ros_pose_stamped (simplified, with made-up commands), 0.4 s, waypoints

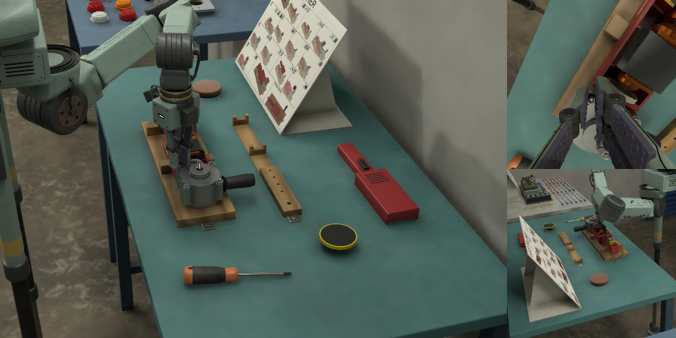R 457 -163 102, 0 0 -100, 85 52 0, 7. Base. Camera 178 -1494 974, 26 79 -55, 95 -30 3
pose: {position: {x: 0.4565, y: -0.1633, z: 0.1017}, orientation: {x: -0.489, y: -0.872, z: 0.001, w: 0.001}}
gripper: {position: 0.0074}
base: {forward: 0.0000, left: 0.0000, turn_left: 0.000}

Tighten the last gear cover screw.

pose: {position: {x: 0.4598, y: -0.1631, z: 0.1016}, orientation: {x: -0.697, y: -0.717, z: -0.001, w: -0.001}}
gripper: {position: 0.0000}
